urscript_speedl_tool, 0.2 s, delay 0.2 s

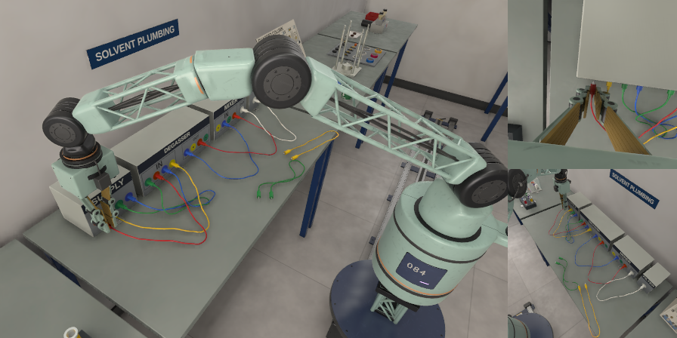R -384 758 624, 1 100 0, 52 0 85, 12. Camera 1651, 3 65 76, 100 -5 0

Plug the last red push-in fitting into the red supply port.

speedl(in_tool([0.008, 0.000, 0.005, 0.00, 0.00, 0.00]), a=5)
rq_move(255)
